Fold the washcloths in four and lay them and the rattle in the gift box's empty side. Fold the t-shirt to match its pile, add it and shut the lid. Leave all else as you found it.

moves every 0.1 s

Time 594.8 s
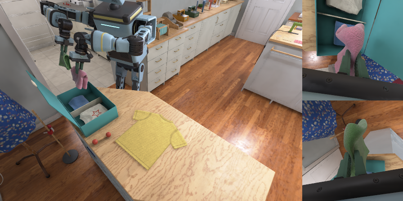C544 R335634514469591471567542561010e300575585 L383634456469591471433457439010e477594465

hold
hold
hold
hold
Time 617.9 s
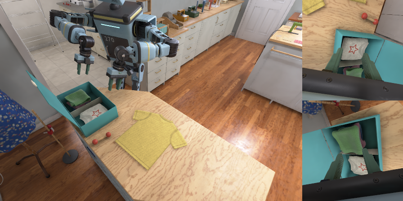C544 R383644466469591471566542562045e342578531 L443642423469591471434458438045e530600473

hold
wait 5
L500501497502496501500
L501501495503492502500
L501502493504488503500
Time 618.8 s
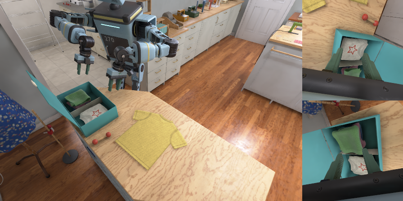C544 R383644466469591471566542562045e342578530 L443642422470591471439458433045e529600473

L501503490505485503500
L501504489505483503500
L500504490505483504500e494498497
L501503490505483504500
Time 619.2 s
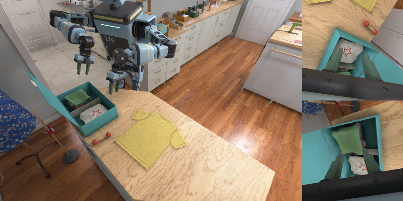C544 R383644466469591471566542562045e342578530 L443644419472592471456461419045e526601472

L502502490505482504500
L501504490506482504500
L501504489506483504500
L501503489505484503500
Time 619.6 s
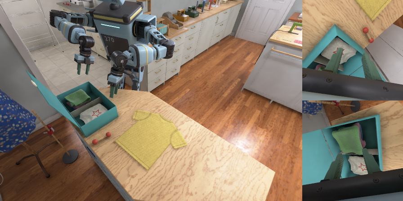C544 R383644466469591471566542562045e342578530 L443645413474593473486468406045e523601470

L501503490505483503500
L501504490505483504500
L501504490505483504500
L501503490506483504500
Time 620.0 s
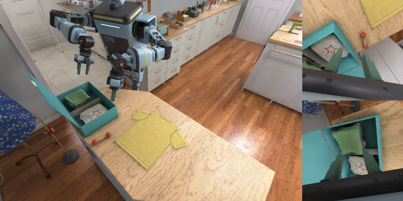C544 R383644466469591471566542562045e342578530 L444647409476594474512476404045e520602469

L501503490506483504500
L501504490505483503500e492498497
L501503490505483503500
L501502490505483504500
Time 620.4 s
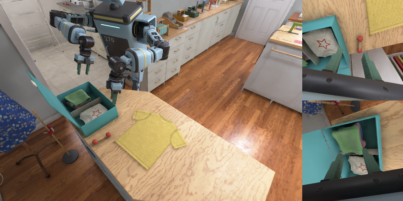C544 R383644466469591471566542562045e342578530 L444648404478595477538486409045e516602467

L501503490505484504500
L501503492504487503500
L500502495503491502500
L500501498501495501500
